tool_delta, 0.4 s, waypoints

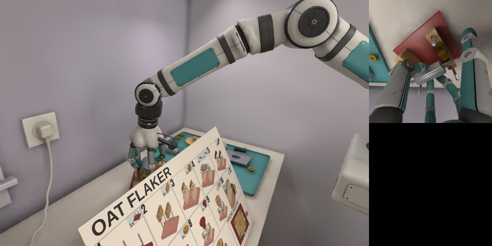R -117 377 587, -10 99 8, -99 -9 -10, 27, tips 0 -23 147, 96 -31 142, 12 17 146, -12 16 146, -89 -29 145. Base. Camera 1259, 1 36 93, 100 -4 0

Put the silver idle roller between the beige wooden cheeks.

R501500508500500500485t500523487i500500500m498483492r502483491l500500500 B500500500
